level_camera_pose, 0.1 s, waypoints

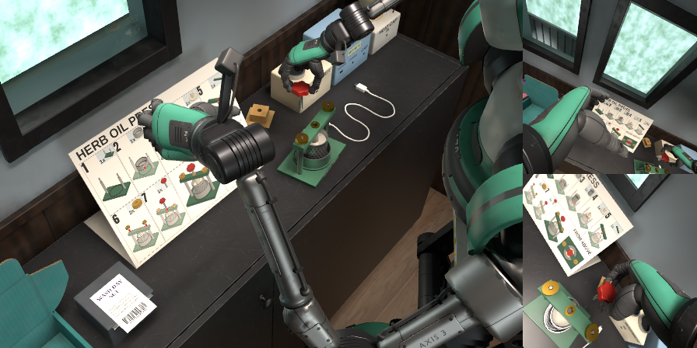R 96 945 1113, -1 100 1, -96 -1 27, 37, tips 15 22 124, 24 73 125, 6 74 125, -10 43 56, -22 42 50. L -98 606 662, 15 55 82, 99 -6 -14, 96, tips 15 12 123, 21 -106 124, 4 -106 125, -13 -107 122, -28 -104 102. Base. Camera 1150, 0 75 66, 100 0 0
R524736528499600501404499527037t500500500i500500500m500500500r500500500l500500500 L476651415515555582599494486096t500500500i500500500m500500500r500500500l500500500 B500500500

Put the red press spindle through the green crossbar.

R531736519499600500401499514023t501511498i499494499m501494499
